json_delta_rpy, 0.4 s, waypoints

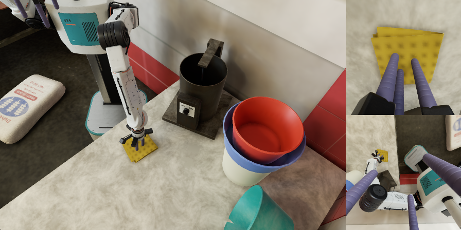R 433 8 726, 0 0 -100, 0 -100 0, 116. L 589 287 34, 5 -9 -99, -66 -75 3, 35. Camera 1235 490 1221, -58 -1 -81, -1 100 0

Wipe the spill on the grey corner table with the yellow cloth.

{"right": {"position": {"x": 0.9, "y": -0.3, "z": -0.3}}, "left": {"position": {"x": -8.5, "y": 16.9, "z": -4.5}, "rotation": {"roll": 7.0, "pitch": 0.3, "yaw": 4.3}, "grip": 0.31}}
